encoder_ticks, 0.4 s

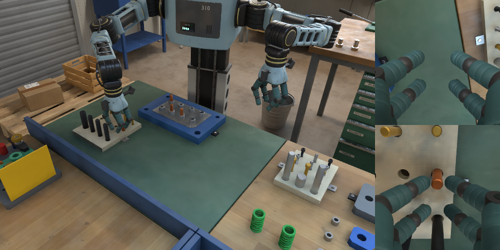R joints 76 23 -82 64 77 -87 -32, 576 -139 927, 0 0 -100, 30 95 0, 14, tips 19 -15 131, 19 15 131, -19 15 131, -19 -15 131. L joints 81 71 -70 102 -90 102 87, 459 359 1067, 0 0 -100, 55 83 0, 27, tips 18 21 131, 19 -22 131, -19 -21 131, -19 21 131. Torso joints 746. Base. Camera 1346 405 1570, -77 -28 -57, -35 94 1
2910,2310,1119,2779,2927,1063,1686,14,19,-15,131,19,15,131,-19,15,131,-19,-15,131,2972,2851,1252,3209,1018,3210,3043,27,18,21,131,19,-22,131,-19,-21,131,-19,21,131,746,0,0,2048

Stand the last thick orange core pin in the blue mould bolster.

2909,2310,1117,2782,2924,1065,1689,5,19,-10,131,19,10,131,-19,10,131,-19,-10,131,2972,2851,1252,3209,1018,3210,3042,27,19,21,131,19,-22,131,-19,-22,131,-19,21,131,746,0,0,2048
